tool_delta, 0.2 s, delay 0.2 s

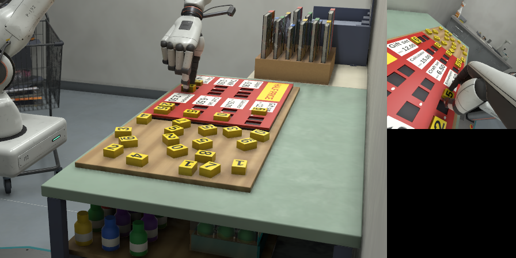R -5 410 1611, -1 100 -3, -30 -3 -95, 11, tips 22 45 176, 22 90 178, 10 63 92, -14 60 82, -31 59 74. Base. Camera 1319, 1 33 95, 100 -2 0

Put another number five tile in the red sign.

R500500502500500500503t500497500i500503500m500500500r500500500l500500500 B500500500
